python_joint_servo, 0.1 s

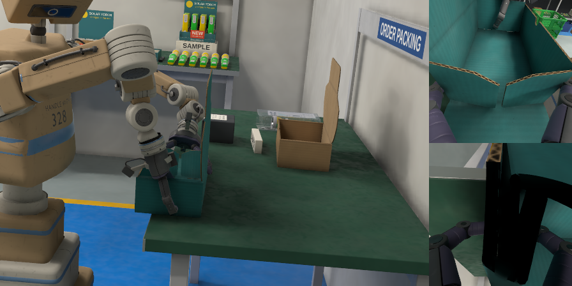R joints 120 11 -116 122 -67 -12 108, 408 -139 796, 39 0 -92, 0 100 0, 38, tips 0 -25 129, 0 30 130. L joints 78 56 -90 100 -31 37 150, 392 128 821, -6 -91 -40, -99 0 13, 126, tips 0 86 139, 0 -85 139. Torso joints 352. Base. Camera 488 -1576 1347, 0 97 -26, 100 2 8
right.servo_j([2.091, 0.194, -2.031, 2.129, -1.164, -0.206, 1.889])
right.gripper.move(0.038)
right.move_thumb(0.000, -0.025, 0.129)
right.move_index(0.000, 0.030, 0.130)
left.servo_j([1.358, 0.969, -1.564, 1.752, -0.538, 0.647, 2.622])
left.gripper.move(0.126)
left.move_thumb(0.000, 0.086, 0.139)
left.move_index(0.000, -0.085, 0.139)
torso.move(0.352)
base.move(0.000, 0.000, 0.000)

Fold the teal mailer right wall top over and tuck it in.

right.servo_j([2.094, 0.195, -2.028, 2.128, -1.165, -0.203, 1.887])
right.gripper.move(0.014)
right.move_thumb(0.000, -0.016, 0.126)
right.move_index(0.000, 0.013, 0.124)
left.servo_j([1.357, 0.967, -1.565, 1.748, -0.540, 0.651, 2.623])
left.move_thumb(0.000, 0.072, 0.145)
left.move_index(0.000, -0.061, 0.148)
